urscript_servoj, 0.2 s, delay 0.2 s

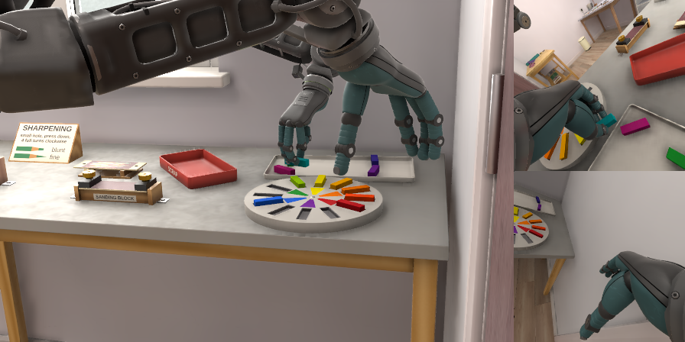R joints -48 31 32 144 49 -65 -9, 300 -353 217, 0 0 -100, 96 29 0, 96, tips 15 -12 123, 21 106 124, 4 106 125, -13 107 122. L joints 40 44 -69 85 92 -84 -112, 387 215 57, 0 1 -100, 81 58 1, 11, tips 15 -33 125, 24 -60 126, 6 -59 126, -10 -41 60. Torso joints 532. Base. Camera -27 -1016 428, 25 92 -30, 96 -27 -4
servoj([-0.8324, 0.5337, 0.5504, 2.5094, 0.8562, -1.1377, -0.1544]) # right
rq_move(0) # right
set_thumb([0.015, -0.012, 0.123]) # right
set_index([0.021, 0.106, 0.124]) # right
set_middle([0.004, 0.106, 0.125]) # right
set_ring([-0.013, 0.107, 0.122]) # right
servoj([0.7021, 0.7677, -1.2065, 1.4830, 1.6060, -1.4659, -1.9545]) # left
rq_move(226) # left
set_thumb([0.015, -0.033, 0.125]) # left
set_index([0.024, -0.060, 0.126]) # left
set_middle([0.006, -0.059, 0.126]) # left
set_ring([-0.010, -0.041, 0.060]) # left
set_torso([0.532])
set_base([0.000, 0.000, 0.0000])

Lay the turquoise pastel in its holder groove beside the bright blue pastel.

servoj([-0.8326, 0.5339, 0.5516, 2.5107, 0.8562, -1.1386, -0.1537]) # right
servoj([0.5743, 0.8206, -1.2273, 1.7749, 1.5128, -1.1856, -1.5121]) # left
rq_move(255) # left
set_thumb([0.015, -0.041, 0.123]) # left
set_index([0.024, -0.056, 0.125]) # left
set_middle([0.006, -0.054, 0.124]) # left
set_base([0.000, 0.000, 0.0001])
